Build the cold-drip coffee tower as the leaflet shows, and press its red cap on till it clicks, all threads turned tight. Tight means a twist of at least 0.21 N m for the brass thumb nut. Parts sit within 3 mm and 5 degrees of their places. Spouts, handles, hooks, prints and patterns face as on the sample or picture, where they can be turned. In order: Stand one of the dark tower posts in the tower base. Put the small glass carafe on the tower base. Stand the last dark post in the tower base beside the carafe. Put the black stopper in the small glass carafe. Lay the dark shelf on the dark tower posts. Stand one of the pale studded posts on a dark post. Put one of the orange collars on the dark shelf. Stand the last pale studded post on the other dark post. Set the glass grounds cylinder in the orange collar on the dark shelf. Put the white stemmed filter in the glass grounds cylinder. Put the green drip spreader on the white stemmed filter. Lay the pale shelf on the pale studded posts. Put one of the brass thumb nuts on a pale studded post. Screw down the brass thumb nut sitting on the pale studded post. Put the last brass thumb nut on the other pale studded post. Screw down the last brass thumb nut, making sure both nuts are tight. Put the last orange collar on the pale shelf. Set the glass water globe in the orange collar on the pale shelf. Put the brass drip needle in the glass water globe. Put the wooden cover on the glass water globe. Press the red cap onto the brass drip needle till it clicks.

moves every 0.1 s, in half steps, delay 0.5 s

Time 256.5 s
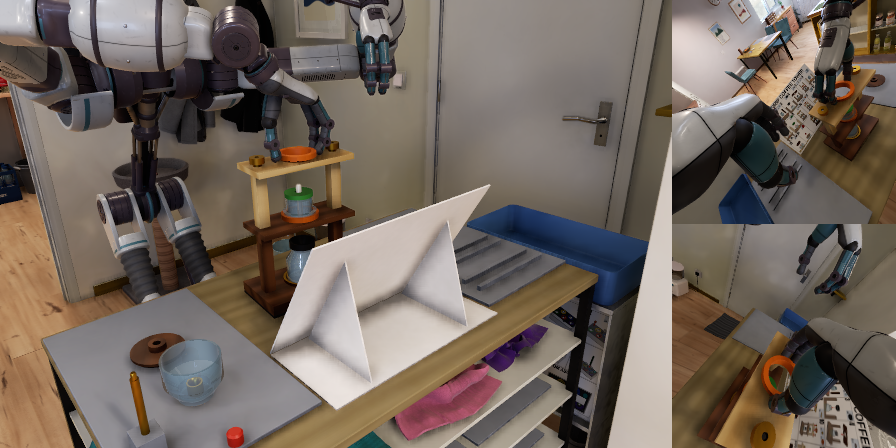C521 R478561516502600500579498561072t521512653i530605655m506603654e348495480 L518537561500600499482501598059t521482653i534402654m509402654e527537687

R500508500
R500506500
R500504500
hold
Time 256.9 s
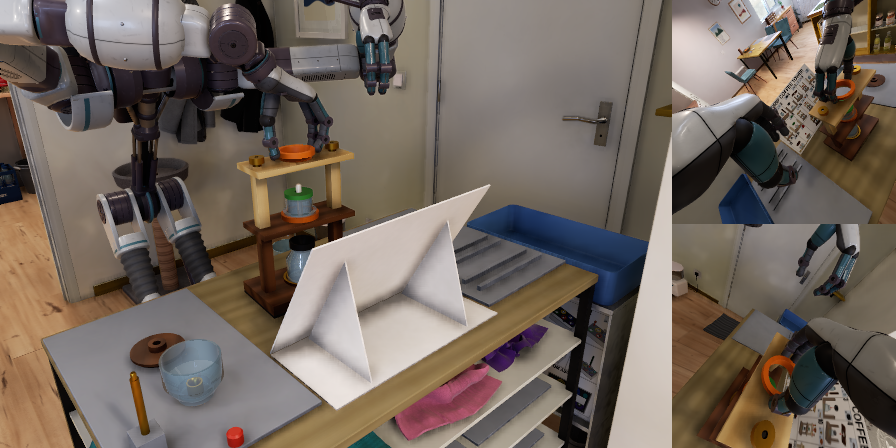C521 R478560516503600500579497561072t521512653i530605655m506603654e347495479 L518537561500600499482501598059t521482653i534402654m509402654e527537687

hold
R502502498
R502500498t500513500i499492500m500495500
R502500500500498498500t500504500i500497500m500498500
R502500500500496498500t500499500i500501500m500501500
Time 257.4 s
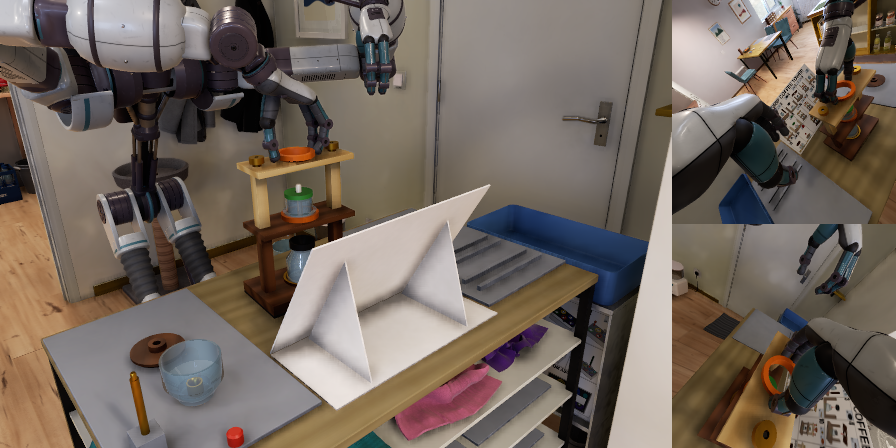C521 R478561516503600500579498561072t521512653i530605655m506603654e347495479 L518537561500600499482501598059t521482653i534402654m509402654e527537687

hold
R500498500500498500500i500501500m500501500
R500494500t500499500i500501500m500501500
R500488500500500500500t500497500i500503500m500503500
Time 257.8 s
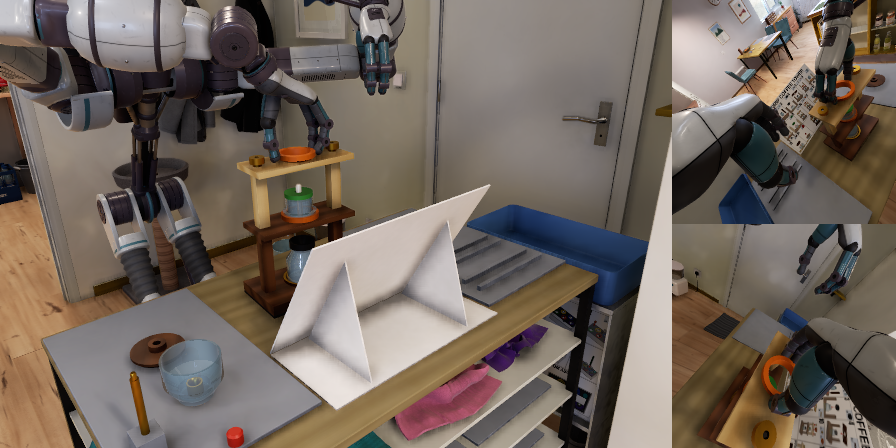C521 R478561516503600500579498561073t521511653i530605655m506603654e348495479 L518537561500600499482501598059t521482653i534402654m509402654e527537687

R500474500500502500500t500493500i500507500m500507500
R498458496500504500500t500498500i500502500m500502500
R486450476t500498500i500503500m500503500
R474452452t500496500i500504500m500505500
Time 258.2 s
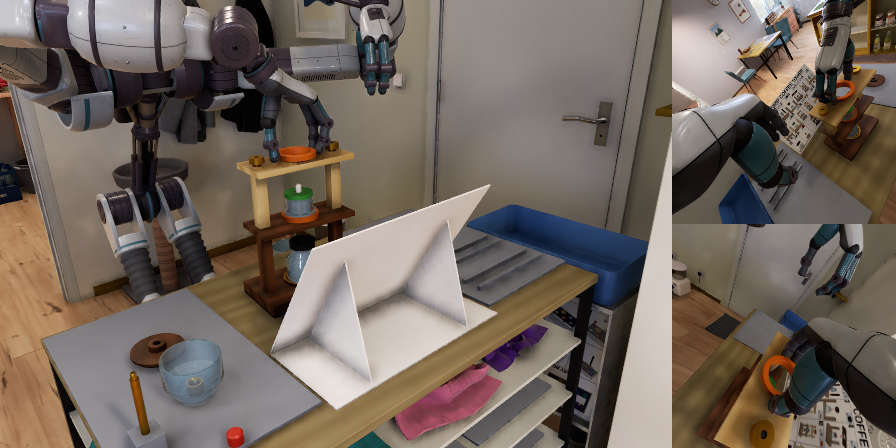C521 R478561516503600500578498562076t521509653i530607655m506605654e348496479 L518537561500600499482501598059t521482653i534402654m509402654e527537687

R464464424t500492500i500508500m500509500
R460478406t500490500i500510500m500511500
R458492398
R458498400t500496500i500502500
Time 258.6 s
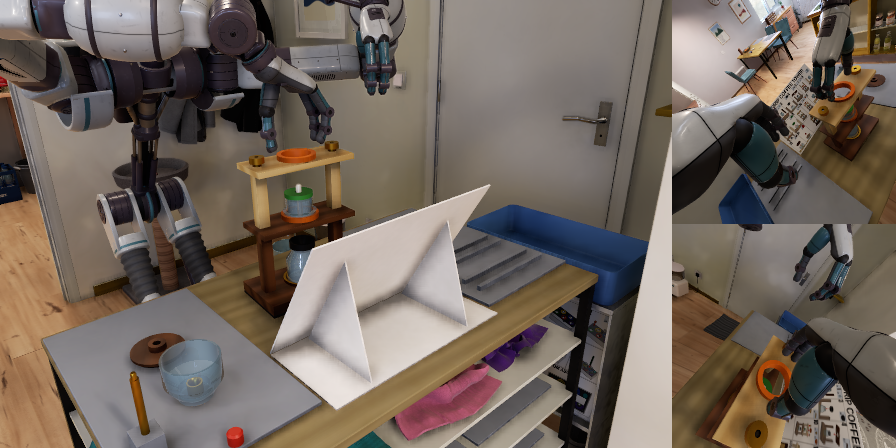C521 R477553514503600500579498561085t521505653i530611655m506609655e346493480 L518537561500600499482501598059t521482653i534402654m509402654e527537687

R458504400
R460506400e474516494
R460510400
R458512400
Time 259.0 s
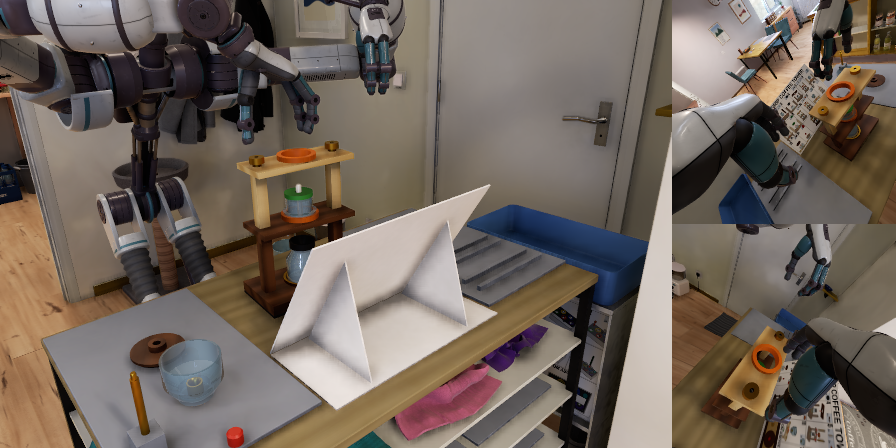C521 R469548496504600500579497561107t521495653i530623655m506621655e337496478 L518537561500600499482501598059t521482653i534402654m509402654e527537687

R458520402
R460524404
R460536406
R462544408
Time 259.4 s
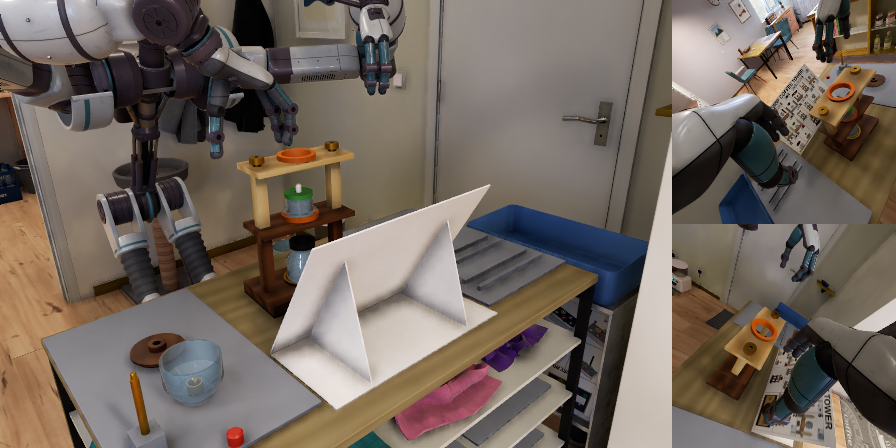C521 R460549475504600500579497561108t521493653i530622655m506622655e330501476 L518537561500600499482501598059t521482653i534402654m509402654e527537687

R466558416
R468566422e504528494
R472578432
R476586440500502502500
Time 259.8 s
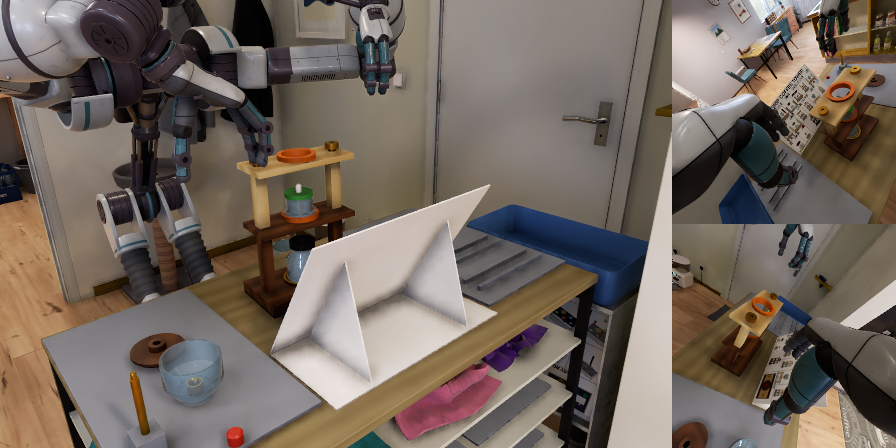C521 R451554455503600501579497561108t521493653i530622655m506622655e328507474 L518537561500600499482501598059t521482653i534402654m509402654e527537687

R480594450
R484600460
R488604470
R492604478
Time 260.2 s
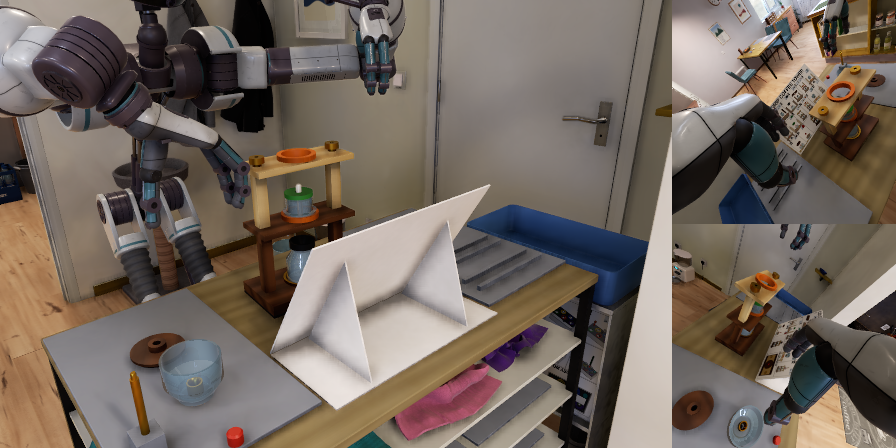C521 R444568438503600501579497561108t521493653i530622655m506622655e328515473 L518537561500600499482501598059t521482653i534402654m509402654e527537687

R494602486
R496598492e510540498
R498578494e512532498
R500554498e506524500
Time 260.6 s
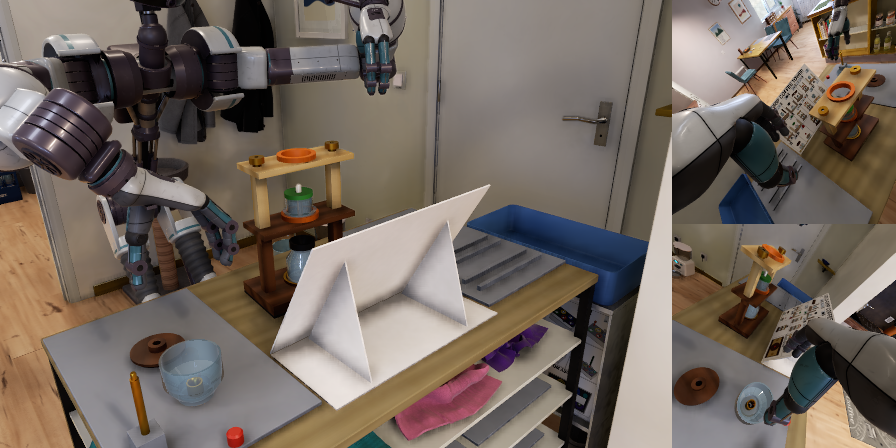C521 R441588429502600501580497560108t521493653i530622655m506622655e330525471 L518537561500600499482501598059t521482653i534402654m509402654e527537687

R500528500e502512500
hold
R500498500
hold
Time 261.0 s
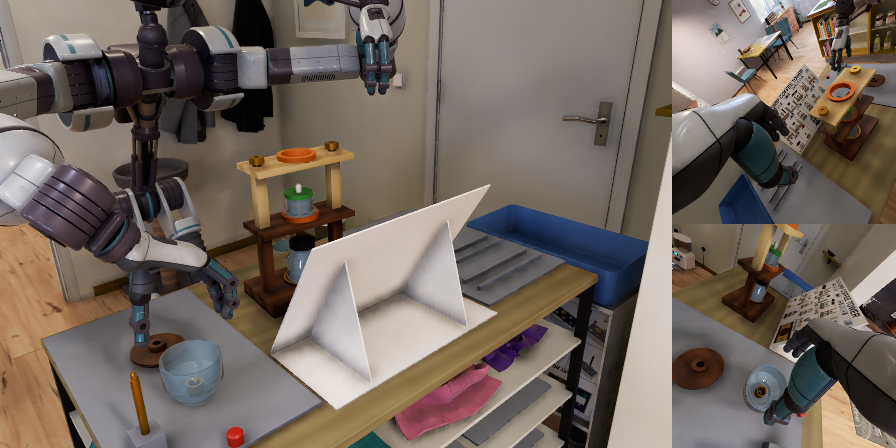C521 R440608426502600501580498560108t521493653i530622655m506622655e333534471 L518537561500600499482501598059t521482653i534402654m509402654e527537687

R500504500
R500514500
R500526500
R500536500
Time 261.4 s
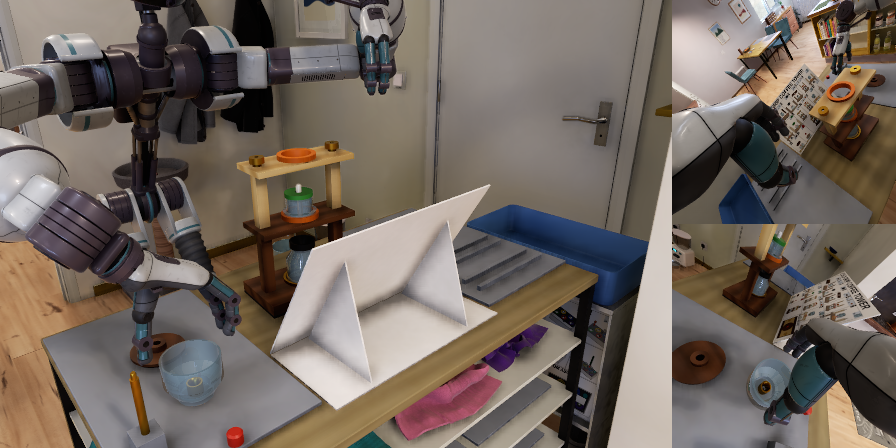C521 R440612426502600501580498560108t521493653i530622655m506622655e333536471 L518537561500600499482501598059t521482653i534402654m509402654e527537687

R500540500
R500536500
R500526500t500503500i500499500m500498500
R500516502500498500500t500506500i500495500m500495500
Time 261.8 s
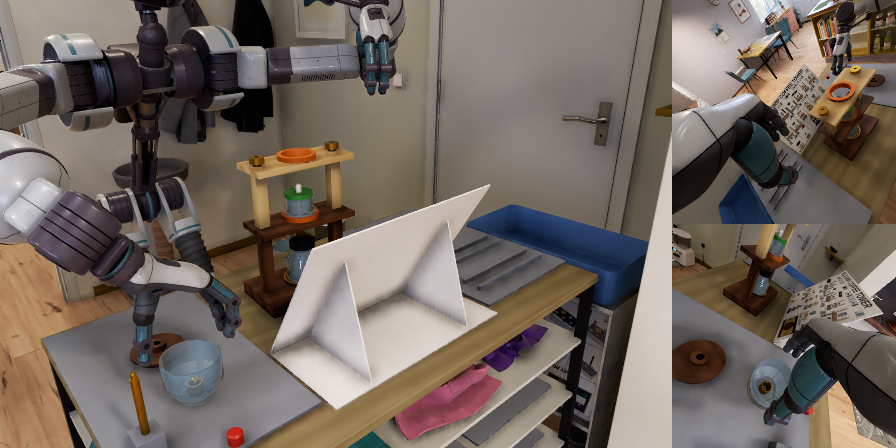C521 R440615426502600501580498560108t521493653i530622655m506622655e333537471 L518537561500600499482501598059t521482653i534402654m509402654e527537687

Rt500509500i500492500m500492500
R500502500t500510500i500490500m500490500
Rt500506500i500496500m500495500
Rt500500501i500501500m500495500
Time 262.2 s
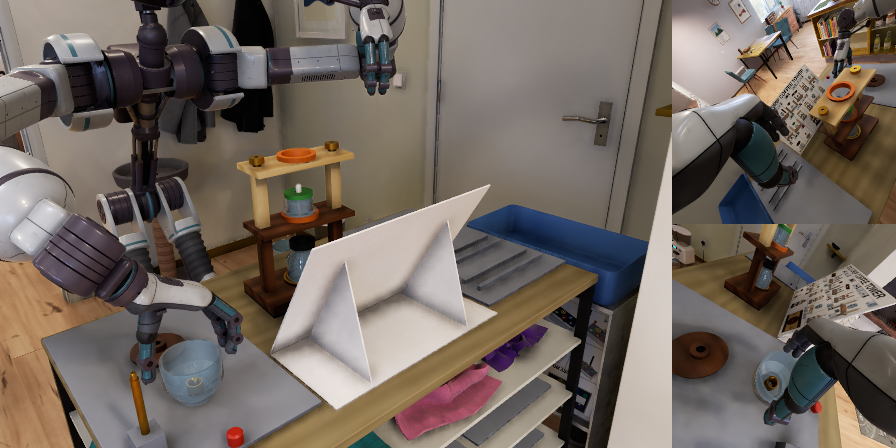C521 R440622426502600501580498560107t521494653i530621655m506622655e334541471 L518537561500600499482501598059t521482653i534402654m509402654e527537687

Rt500509501i500496501m500499500
Rt501518501i500490501m500496500
Rt501525499i500485500m500494499
R500498500m500493499
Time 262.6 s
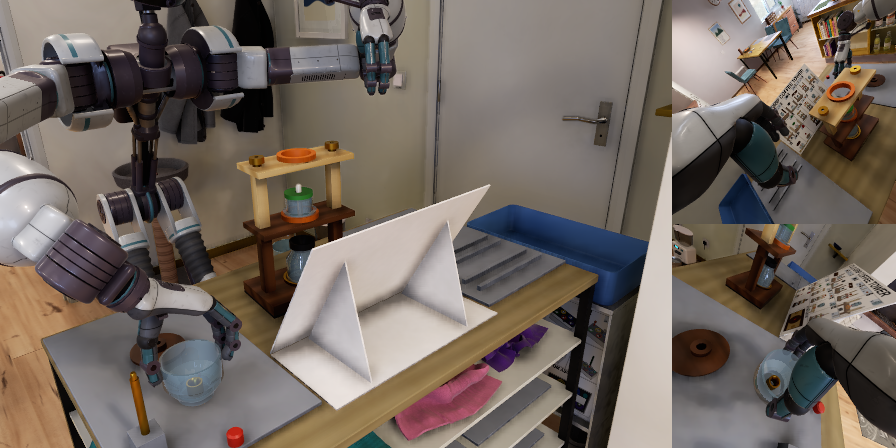C521 R440623426502600501579498561091t521502653i530614655m506613655e335541471 L518537561500600499482501598059t521482653i534402654m509402654e527537687

R500486500
R500466500m500492500
R502438502
R502416504
R502396504
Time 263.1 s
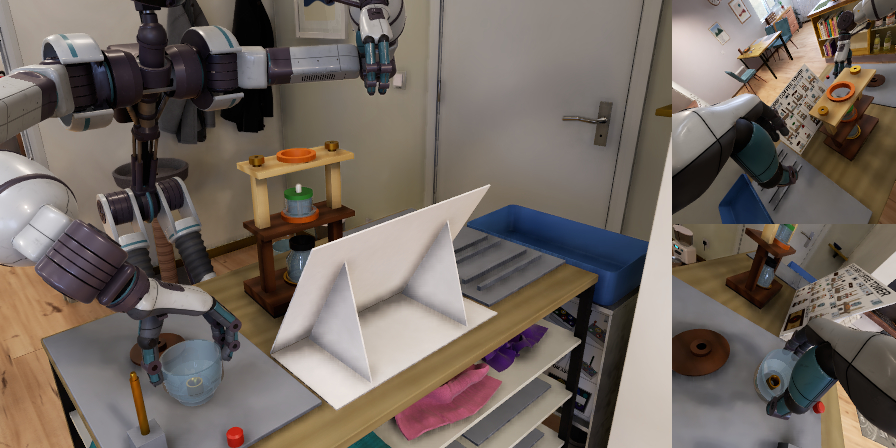C521 R440623426502600501579498561088t521505653i530614655m506613654e335541471 L518537561500600499482501598059t521482653i534402654m509402654e527537687

R502390508e488442502
R504386512
R506386516
R510388520
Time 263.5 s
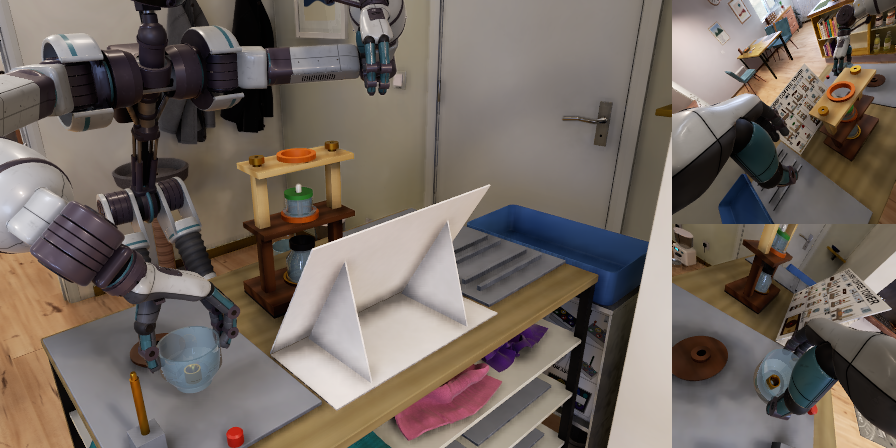C521 R440612427502600500579498561088t521504653i530614655m506612655e333536471 L518537561500600499482501598059t521482653i534402654m509402654e527537687

R512390526
R516392534
R518396542e498448510
R522400552e500446510
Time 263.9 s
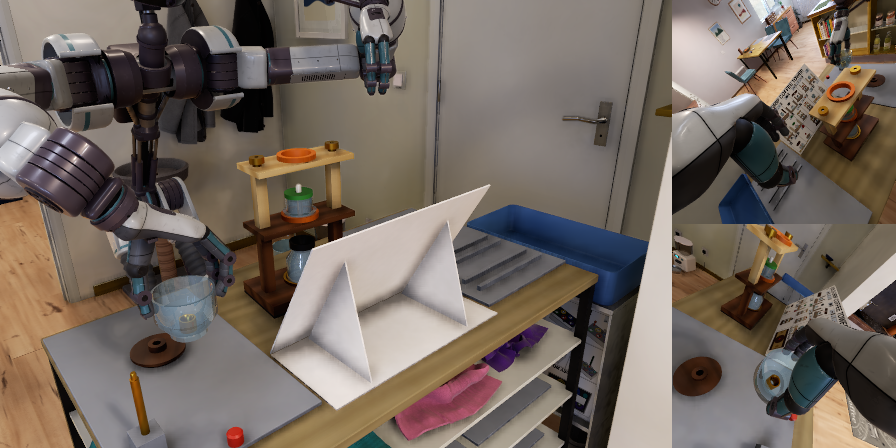C521 R441588429502600500579498561088t521504653i530614655m506612655e330524471 L518537561500600499482501598059t521482653i534402654m509402654e527537687

R524404560
R528416568
R534420574
R536436584500502500500
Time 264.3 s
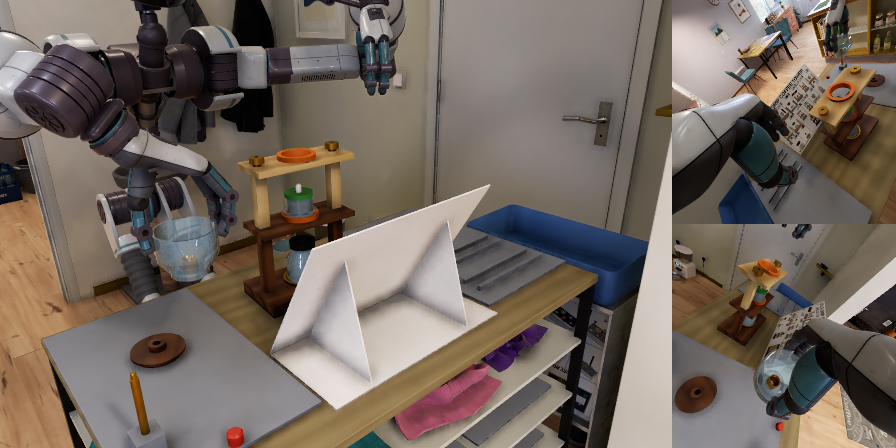C521 R444566436502600500579498561088t521504653i530614655m506612655e329514473 L518537561500600499482501598059t521482653i534402654m509402654e527537687

R538448592
R542458598e510468510
R544468600e518468510
R544478602e518472510
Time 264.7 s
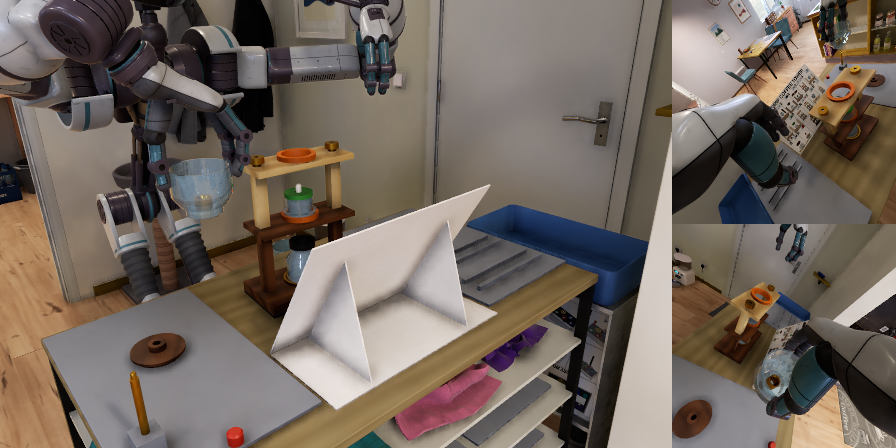C521 R449549448502600500579498561088t521504653i530614655m506612655e329507475 L518537561500600499482501598059t521482653i534402654m509402654e527537687

R544482602e520474510
R544488604e524476510
R544490604e528472512
R544496606e532476512
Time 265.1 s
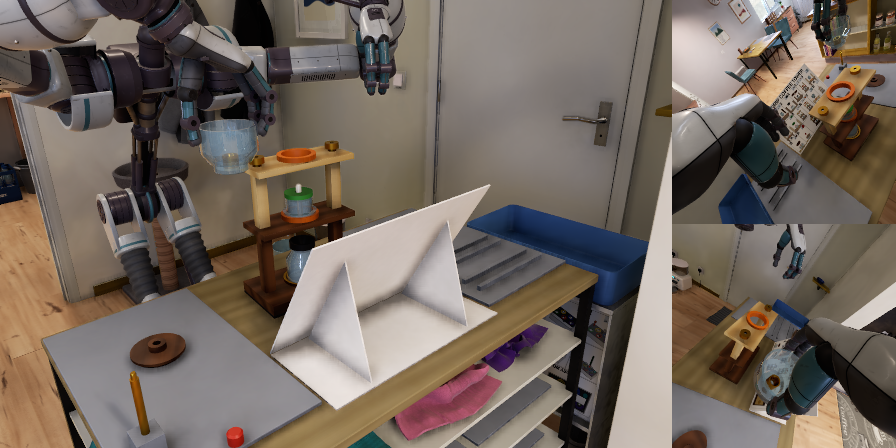C521 R457539467502600500580498560088t521504653i530614655m506612655e330499477 L518537561500600499482501598059t521482653i534402654m509402654e527537687

R544500604e536474514
R542514598
R538528588
R524542558
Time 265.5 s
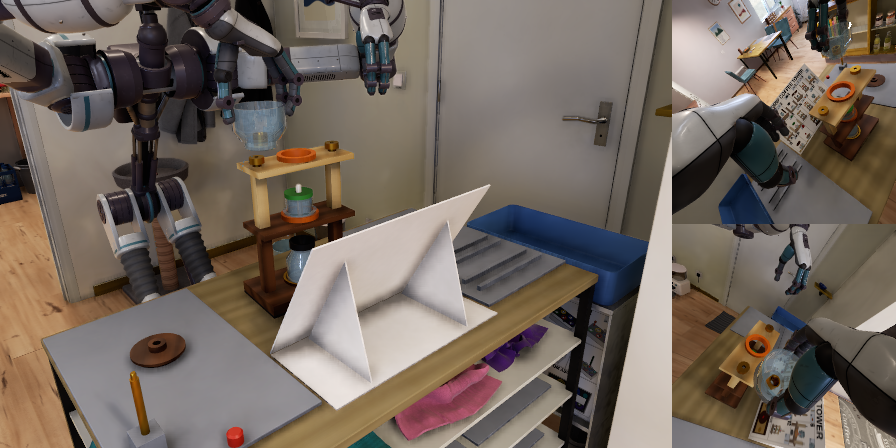C521 R466536489502600500580498560088t521504653i530614655m506612655e335493479 L518537561500600499482501598059t521482653i534402654m509402654e527537687

R510542528
R502528506
hold
hold
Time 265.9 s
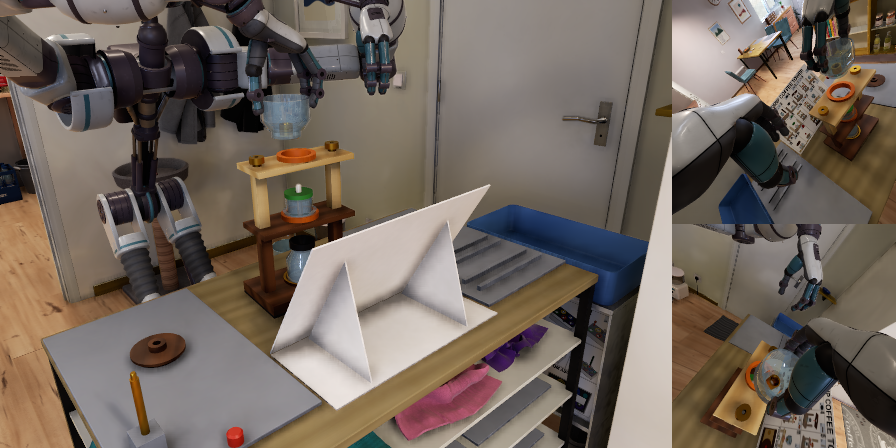C521 R476538513502600500580498560088t521504653i530614655m506612655e345487483 L518537561500600499482501598059t521482653i534402654m509402654e527537687

hold
hold
hold
R498502498
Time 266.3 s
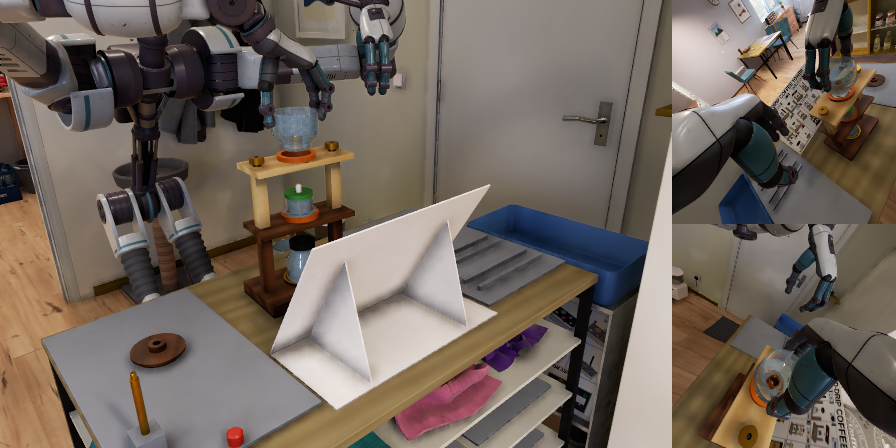C521 R478544516502600500580498560088t521505653i530614654m506612655e347488482 L518537561500600499482501598059t521482653i534402654m509402654e527537687

R498506498
R498508500498500498500
R500506500
R500506500
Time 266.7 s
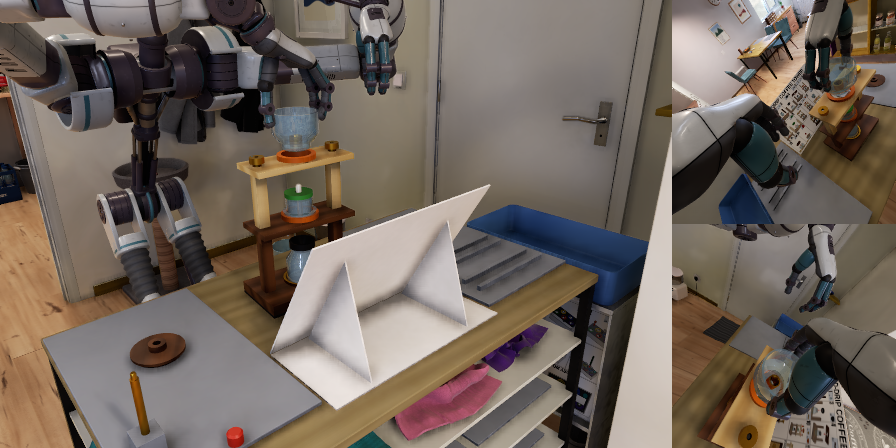C521 R478544517503600500580498560088t521505653i530614654m506612655e347488482 L518537561500600499482501598059t521482653i534402654m509402654e527537687

R500510500
R500512500
R500510498
R500510500
